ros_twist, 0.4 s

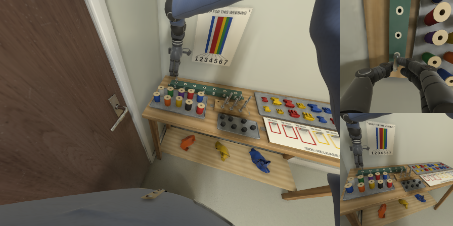R 845 189 113, 4 3 -100, -100 3 -4, 5, tips 0 -12 176, 15 9 175, -15 22 178. Base. Camera 132 20 541, 63 18 -76, 28 -96 0

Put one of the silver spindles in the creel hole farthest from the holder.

twist: {linear: {x: 0.000, y: 0.000, z: -0.010}, angular: {x: 0.00, y: 0.00, z: 0.00}}
gripper: {position: 0.000}
thumb: {thumb_x: 0.000, thumb_y: 0.000, thumb_z: 0.000}
index: {index_x: 0.000, index_y: 0.000, index_z: 0.000}
middle: {middle_x: 0.000, middle_y: 0.000, middle_z: 0.000}
cmd_vel: {linear: {x: 0.000, y: 0.000}, angular: {z: 0.000}}
